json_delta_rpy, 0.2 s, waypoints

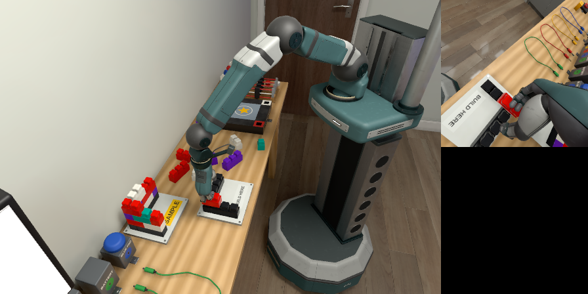R 603 85 122, -34 -47 -81, 51 64 -58, 34, tips 15 18 124, 21 67 123, 5 68 123. Base. Camera 765 744 845, -23 -74 -63, -94 34 -6

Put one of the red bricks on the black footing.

{"arm": {"position": {"x": 4.5, "y": 0.9, "z": -2.8}, "rotation": {"roll": 0.1, "pitch": 0.6, "yaw": -0.1}, "grip": 0.74, "thumb": {"thumb_x": 0.0, "thumb_y": 2.0, "thumb_z": 0.0}, "index": {"index_x": 0.9, "index_y": 41.5, "index_z": -1.4}, "middle": {"middle_x": -2.0, "middle_y": 38.0, "middle_z": 4.0}}, "base": {"forward": 0.1, "left": 0.0, "turn_left": 0.0}}
